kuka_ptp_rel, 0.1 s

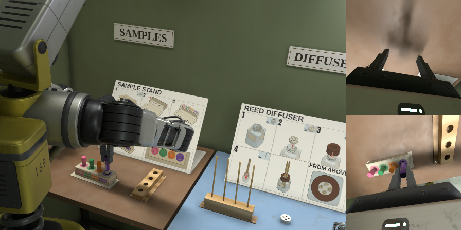R joints 58 25 -72 97 61 -96 85, 423 -74 97, 1 0 -100, -33 -94 0, 15. L joints 82 9 -116 41 -73 67 -77, 583 136 61, 0 0 -100, 96 -29 0, 75. Torso joints 474. Base. Camera -652 -402 782, 91 8 -41, 11 -99 5

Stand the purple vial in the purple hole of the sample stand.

R: PTP_REL {A1 -0.18, A2 -0.01, A3 -0.11, A4 -0.18, A5 -0.19, A6 0.26, A7 -0.11}
R: GRIP(9.3)
